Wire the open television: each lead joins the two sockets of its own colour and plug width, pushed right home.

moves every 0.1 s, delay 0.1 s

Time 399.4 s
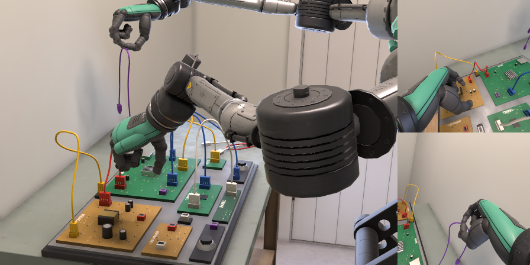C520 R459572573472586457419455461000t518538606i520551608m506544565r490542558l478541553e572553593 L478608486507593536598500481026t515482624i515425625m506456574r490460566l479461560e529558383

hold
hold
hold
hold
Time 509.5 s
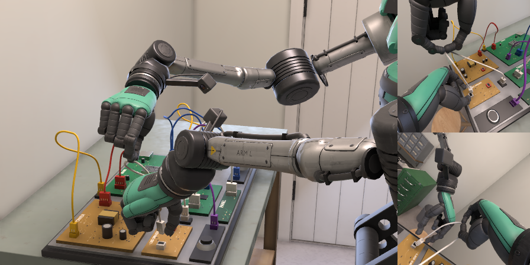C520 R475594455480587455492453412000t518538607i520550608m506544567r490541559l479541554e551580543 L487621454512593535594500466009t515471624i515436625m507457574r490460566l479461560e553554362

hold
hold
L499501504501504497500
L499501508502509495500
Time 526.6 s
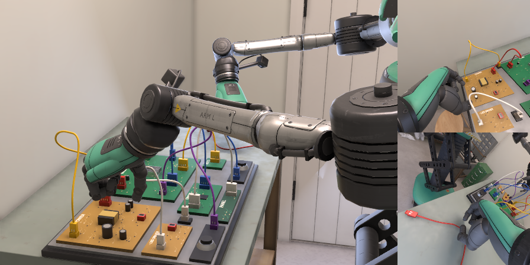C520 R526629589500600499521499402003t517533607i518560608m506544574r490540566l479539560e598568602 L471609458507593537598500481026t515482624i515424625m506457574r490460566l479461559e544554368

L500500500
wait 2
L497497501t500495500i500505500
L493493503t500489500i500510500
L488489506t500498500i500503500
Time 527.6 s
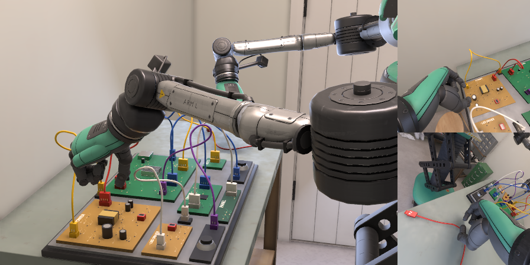C520 R526629589500600499521500402003t517533607i518560608m506544574r490540566l479539560e598568602 L465604464507593537598500481014t515474624i516433625m506456574r490460565l479461559e537555374

L510510518
L517514511t500499500i500501500
L522515505t501487497i502514496m500500498r500500498l500500498
L526513499t500499500i500501500m499500500r499500500l500500499
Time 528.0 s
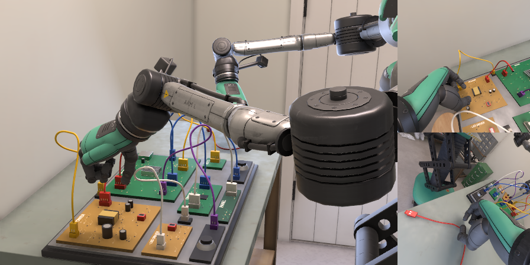C520 R526629589500600499521499402003t517533607i518560608m506544574r490540566l479539560e598568602 L470608470507593537598500481011t515472624i515435625m506457574r490460566l479461560e537558374

L529510496m499500500
L530507494500502500500m500500501r500500501l500500501
L530506493500504500500
L530506493500506500500
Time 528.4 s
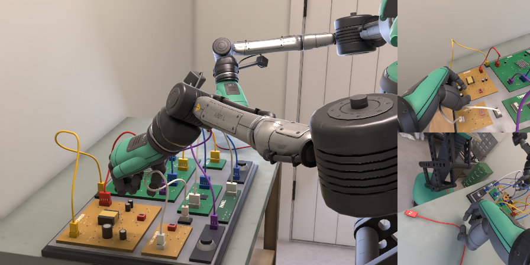C520 R526629589500600499521499402003t517533607i518560608m506544574r490540566l479539560e598568602 L482612468507593537598501480009t515470624i515437625m506456574r490460566l478461559e543557369

L529507493500509499500
L528506493500510499500
L525505493500510500500
L519504495500508500500
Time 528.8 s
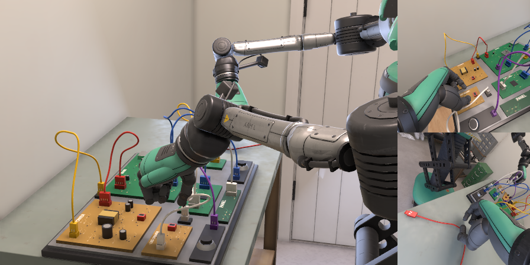C520 R526629589500600499521499402003t517533607i518560608m506544574r490540566l479539560e598568602 L495615465512593536595500468009t515471624i515436626m506456574r490460566l478461560e551554364

L513503497500505500500
hold
L502500499500501500500
hold
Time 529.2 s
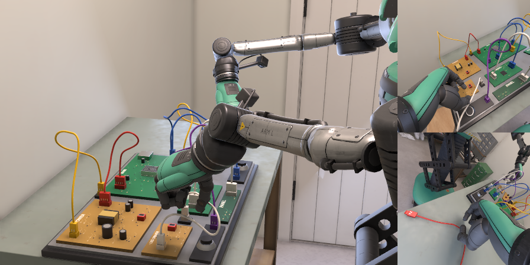C520 R526629589500600499521499402003t517533607i518560608m506544574r490540566l479539560e598568602 L500616464514593535592501462009t515471624i515436626m506456574r490460566l478461560e553554362

hold
hold
L496499500500498499500t500503500i500497500
L491497501500496500500t500508500i500491500
L485494501500493500500t500511500i500489500
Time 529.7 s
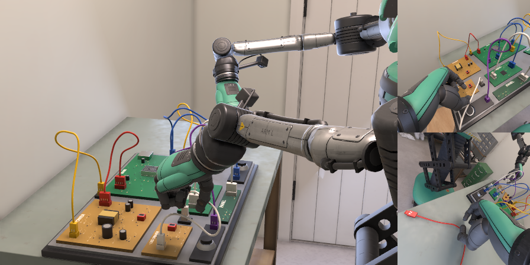C520 R526629589500600499521499402003t517533607i518560608m506544574r490540566l479539560e598568602 L498615464514593535593500463011t515472624i515435626m506456574r490460566l478461560e552554363

L480491500500491500500
L474489499500490500500
L468489496500490500500
L466491493500493500500e489497506
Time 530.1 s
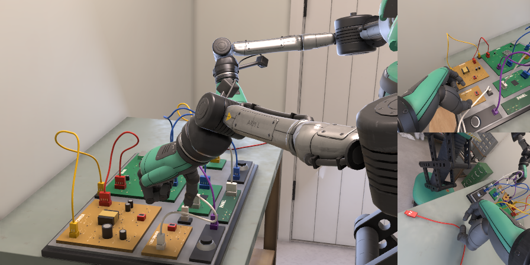C520 R526629589500600499521499402003t517533607i518560608m506544574r490540566l479539560e598568602 L489612464509593536597500476026t515481624i515425626m506456574r490460566l478461560e548555366

L467493490500496500500e491496505
L471494490e494500504
L477495491500499501500e496501503
L483497492
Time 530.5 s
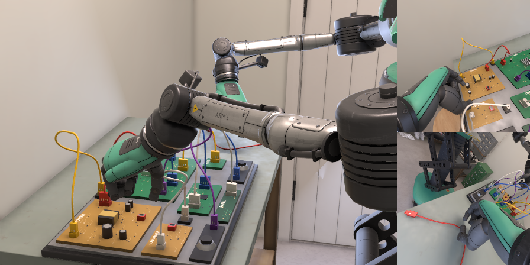C520 R526629589500600499521499402003t517533607i518560608m506544574r490540566l479539560e598568602 L475609460507593537598500481026t515482624i515425626m506456574r490460566l478461560e545554368

L489498495
L495498498
hold
hold
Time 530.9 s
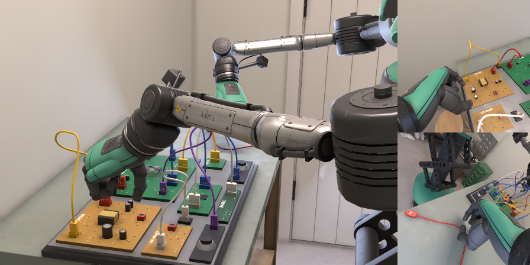C520 R526629589500600499521499402003t517533607i518560608m506544574r490540566l479539560e598568602 L471609458507593537598501481026t515482624i515425626m506456574r490460566l478461560e544554368

hold
R498505499500501500500
R496511498500503500500 L500500500
R494516498500504500500
R493518498501504500500
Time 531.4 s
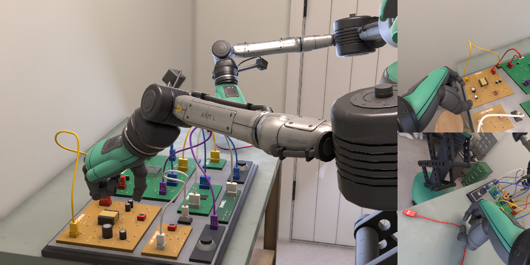C520 R525632588500600499518499402003t517533607i518560608m506544574r490540566l479539560e597570601 L471609458506593537598501481026t515482624i515425626m506456574r490460566l478461560e544554368

R495517498501503500500
R498514499
R500510500
R500507500
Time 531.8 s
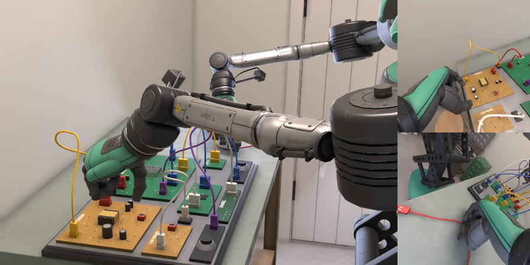C520 R523639588500600500515500401003t517533607i518560608m506544574r490540566l479539560e595572600 L471609458506593537598501481026t515482624i515425626m506456574r490460566l478461560e544554368

hold
Ri499501501
Ri499502501
hold
Rt501502501i500499502
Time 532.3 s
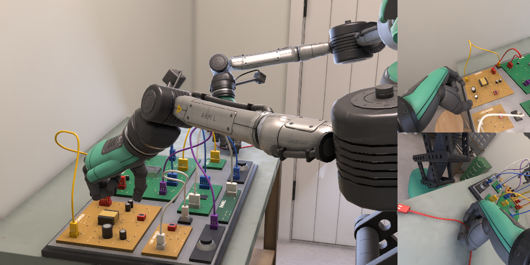C520 R523639587500600500515500401003t517534606i518560606m506544574r490540566l479539560e595573599 L471609458506593537598501481026t515482624i515425626m506456574r490460566l478461560e544554368

Rt500504501i500497502
R500503500
R500503501t500503500i500496501
Rt500502500i500496501
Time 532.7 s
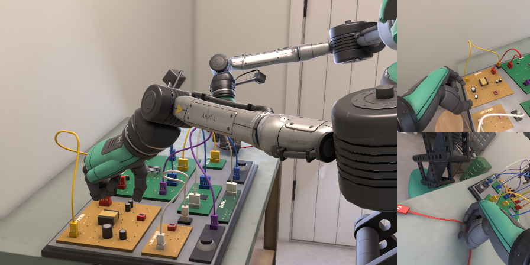C520 R523639587500600500515500401000t517537607i519557607m507544574r490540566l479539560e595573600 L471609458506593537598501481026t515482624i515425626m506456574r490460566l478461560e544554368

R500502502i500496501
Rt500502500i500496501
Rt500503500i500496500
R500501501t500504500i501496500
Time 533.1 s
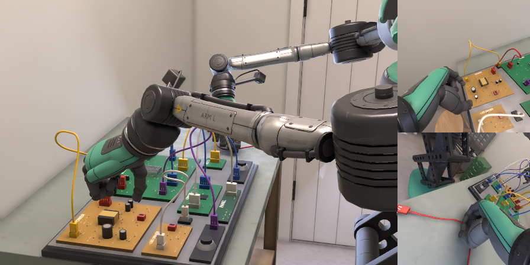C520 R523639587500600500515500401000t517539607i519553608m507544574r490540566l479539560e595573600 L471609458506593537598501481026t515482624i515425626m506456574r490460566l478461560e544554368

R500497502t500504500i501496500
R501492503t500505499i501495499
R502480504498501501500t500503498i500497498
R504470507496503501500t501507496i501494496m500500498r500500498l500500498
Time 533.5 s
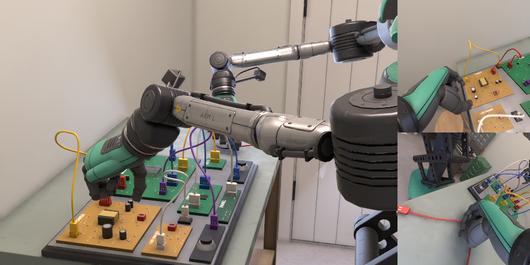C520 R524635588500600499514499401000t518540608i519553609m507544574r490540566l479539560e597571601 L471609458506593537598501481026t515482624i515425626m506456574r490460566l478461560e544554368

R508462514494505502500t501509494i502492494m500500497r500500497
R512458519492506503500t501510494i502491495l501500497
R516460526489508504500m500500497r500500497
R518463531487509504500i496493495m500500497r500500497l501500497
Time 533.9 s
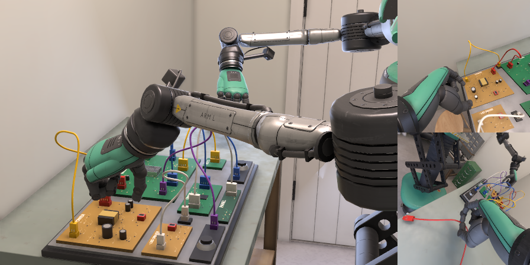C520 R528618596495599488506488401000t521539608i525551609m507544571r490540563l479539557e604565604 L471609458506593537598501481026t515482624i515425626m506456574r490460566l478461560e544554368

R518464531487510504500m500500497e519484506
R516463527487510504500m500500497r500500497l500500498
R511459519486510504500i501492495m500500497l500500498
R507456511487510504500m500500497r500501497l500500498
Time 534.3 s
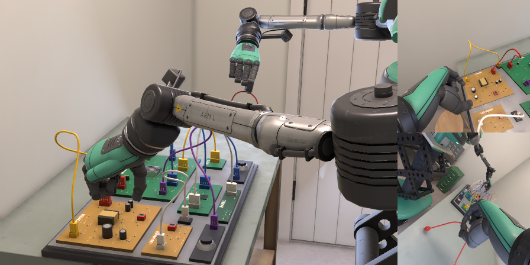C520 R534601606485594470493468405000t517540608i519553609m507544567r490540560l479539554e612559606 L471609458506593537598501481026t515482624i515425626m506456574r490460566l478461560e544554368

R504457505489509504500m500500497l500501498
R502462502490507504500m500500497r500501498
R500472501493505502500r500501498l500501499
R500482501496503501500m500501498l500501499
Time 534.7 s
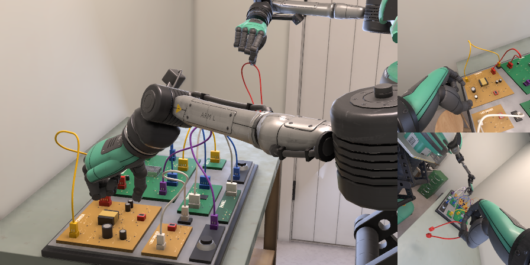C520 R535585607477588459485455412000t517540608i519553609m507544564r490541557l479540552e616556607 L471609458506593537598501481026t515482624i515425626m506456574r490460566l478461560e544554368

R500491500r500501499
Rr499501499l500501499
R500500499499500500500
Rr499501499
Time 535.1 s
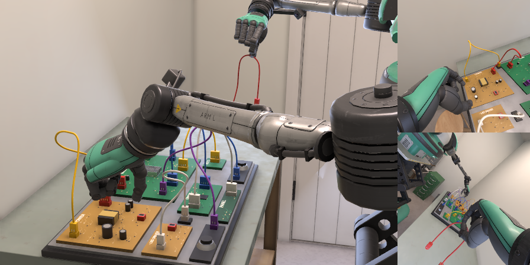C520 R535583607476587458484453413000t517540608i519553609m507545563r490542556l478542551e617555607 L471609458506593537598501481026t515482624i515425626m506456574r490460566l478461560e544554368

hold
hold
hold
hold
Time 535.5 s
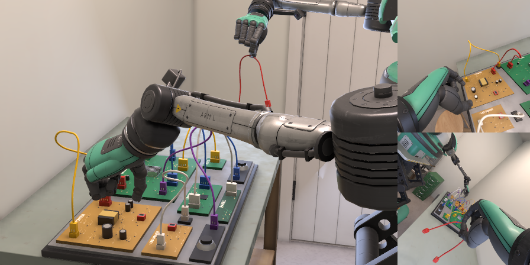C520 R535583607476587457484453413000t517540608i519553609m507545563r489543556l478542551e617555607 L471609458506593537598501481026t515482624i515425626m506456574r490460566l478461560e544554368

hold
hold
hold
hold
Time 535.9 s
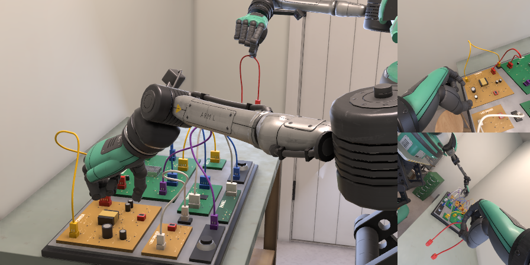C520 R535583607476587457484453413000t517540608i519553609m507545563r489543556l478542551e617555607 L471609458506593537598501481026t515482624i515425626m506456574r490460566l478461560e544554368

hold
hold
hold
hold
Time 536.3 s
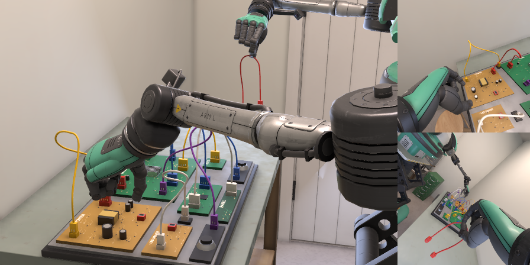C520 R535583607476587457484453413000t517540608i519553609m507545563r489543556l478542551e617555607 L471609458506593537598501481026t515482624i515425626m506456574r490460566l478461560e544554368

hold
hold
hold
hold
